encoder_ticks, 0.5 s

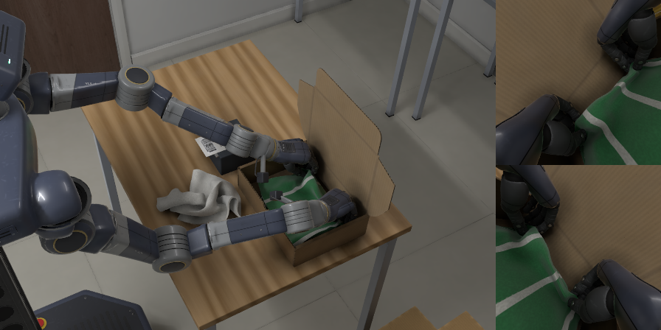R joints 4 46 18 54 22 -52 -50, 728 -259 39, 34 0 -94, 88 34 32, 0, tips 18 39 124, 21 54 127, 4 49 125, -12 47 122, -28 49 109. L joints -10 75 -96 34 34 -33 57, 727 -93 40, 34 0 -94, -88 34 -32, 0, tips 17 -46 122, 21 -66 124, 3 -55 128, -13 -55 122, -27 -57 109. Torso joints 562. Base. Camera 40 -1045 1380, 32 59 -75, 88 -47 0
2089,2567,2249,2665,2294,1455,1474,0,18,39,124,21,54,127,4,49,125,-12,47,122,-28,49,109,1932,2896,955,2430,2439,1675,2699,0,17,-46,122,21,-66,124,3,-55,128,-13,-55,122,-27,-57,109,562,0,0,2048

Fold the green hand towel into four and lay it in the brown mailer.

2101,2564,2226,2668,2306,1455,1483,1,16,37,123,21,58,126,4,58,125,-13,60,122,-28,63,110,1933,2898,957,2433,2441,1671,2696,1,15,-37,123,21,-65,125,4,-60,126,-13,-63,121,-28,-67,109,562,0,0,2048
